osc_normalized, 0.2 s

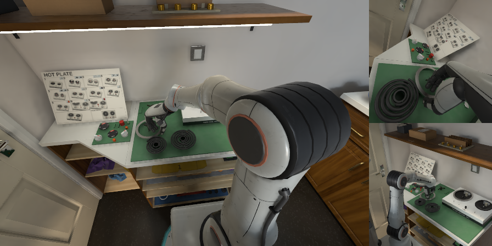R 546 229 48, 1 0 -100, 64 77 0, 26, tips 22 43 176, 33 90 178, 9 90 178, -14 57 94, -30 56 84. Base. Head -7 46. Camera 21 147 631, 69 -8 -72, -12 -99 0

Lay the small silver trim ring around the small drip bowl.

[-0.001, 0.001, -0.062, 0.000, 0.000, 0.000, 0.62, 0.000, 0.000, 0.000, 0.000, 0.000, 0.000, 0.000, 0.000, 0.000, 0.000, 0.000, 0.000, 0.000, 0.000, 0.000, 0.000, 0.000, 0.000, 0.000, 0.000]
